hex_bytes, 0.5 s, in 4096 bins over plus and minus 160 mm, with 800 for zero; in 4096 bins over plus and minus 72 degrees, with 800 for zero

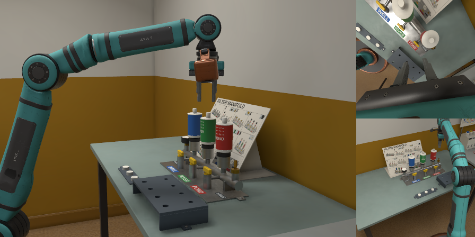R 94 125 1180, 0 100 0, 99 0 -16, 36. Camera 439, 0 16 99, 100 0 0

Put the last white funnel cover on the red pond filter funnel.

done
